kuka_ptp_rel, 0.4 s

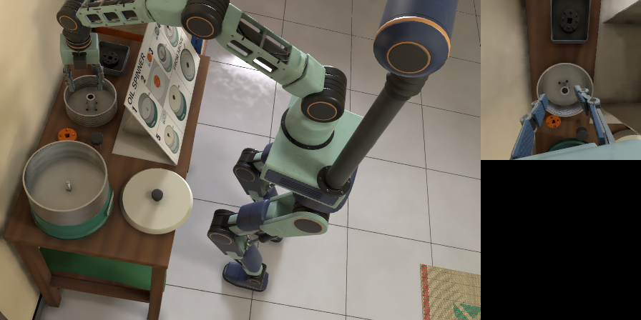R joints -9 58 -6 63 6 60 65, 665 65 107, -1 -1 -100, -88 -47 1, 64. Torso joints 336. Base. Camera 122 874 1375, 3 -52 -86, -93 -33 17

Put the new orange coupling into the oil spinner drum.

PTP_REL {A1 -7.78, A2 2.77, A3 -0.06, A4 -4.32, A5 0.24, A6 1.59, A7 8.03}
